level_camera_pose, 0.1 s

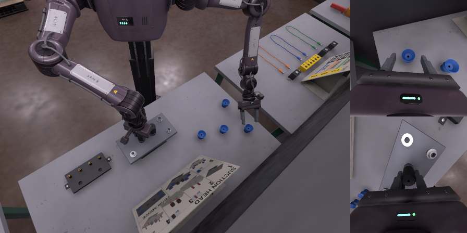R -114 789 319, 0 100 0, -94 0 35, 33. L 469 850 447, 18 65 -74, -97 0 -23, 68. Base. Camera 923, 6 88 48, 100 -6 0
R471697330500600500406500535033 L617713362518565426403500477068 B500500500

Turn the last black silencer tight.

R472697330500600500431500572027
